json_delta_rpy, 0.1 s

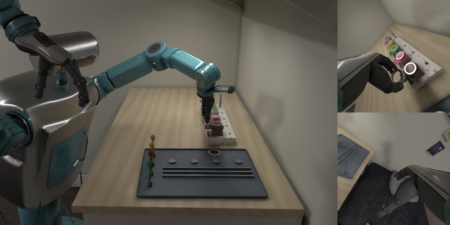R 445 -314 360, 0 0 -100, 100 0 0, 96, tips 15 -12 123, 21 106 124, 4 106 125. L 632 293 108, 0 0 -100, 32 -95 0, 40, tips 15 -20 124, 24 -75 125, 7 -74 125. Base. Camera 880 -840 566, -32 88 -36, 94 34 0

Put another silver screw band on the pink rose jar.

{"left": {"position": {"x": 3.0, "y": 22.0, "z": 1.0}, "rotation": {"roll": -0.1, "pitch": 0.0, "yaw": 1.7}, "grip": 0.26}}
